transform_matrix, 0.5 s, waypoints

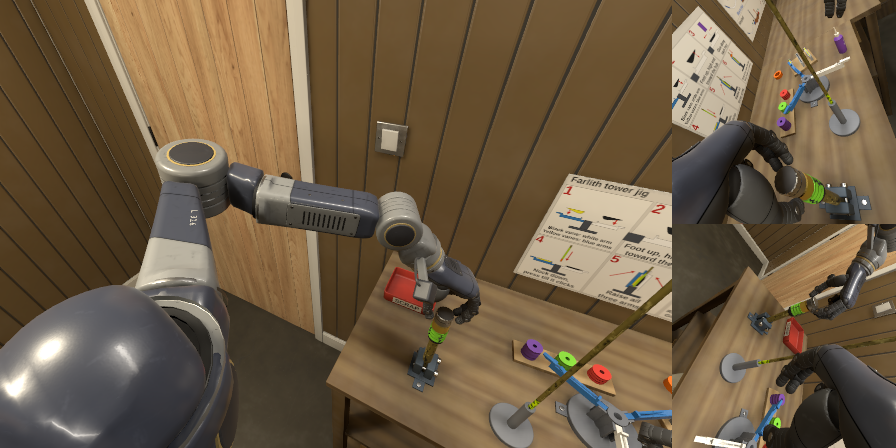R 422 -235 243, 39 -3 -92, 8 100 0, 43, tips 15 18 124, 23 76 125, 6 76 125, -10 40 66, -22 39 60. L 477 80 221, -1 0 -100, -57 82 0, 37, tips 15 -20 124, 24 -73 125, 6 -73 125, -10 -41 65, -21 -40 58. Base. Camera 102 52 692, 62 47 -63, 60 -80 0
right matrix: -0.918 0.085 0.387 0.422 0.078 0.996 -0.034 -0.235 -0.388 -0.002 -0.921 0.243; gripper: 0.043; thumb: 0.015 0.018 0.124; index: 0.023 0.076 0.125; middle: 0.006 0.076 0.125; ring: -0.010 0.040 0.066; little: -0.022 0.039 0.060
left matrix: -0.819 -0.573 -0.005 0.477 -0.573 0.820 -0.005 0.080 0.007 -0.001 -1.000 0.221; gripper: 0.037; thumb: 0.015 -0.020 0.124; index: 0.024 -0.073 0.125; middle: 0.006 -0.073 0.125; ring: -0.010 -0.041 0.065; little: -0.021 -0.040 0.058
base: 0.000 0.000 0.000

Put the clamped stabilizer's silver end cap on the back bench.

right matrix: -0.919 0.087 0.386 0.423 0.082 0.996 -0.029 -0.235 -0.387 0.005 -0.922 0.243; thumb: 0.015 0.018 0.125; little: -0.021 0.039 0.059
left matrix: -0.971 0.240 -0.008 0.476 0.240 0.971 -0.001 0.081 0.007 -0.003 -1.000 0.221; gripper: 0.038; little: -0.021 -0.039 0.060
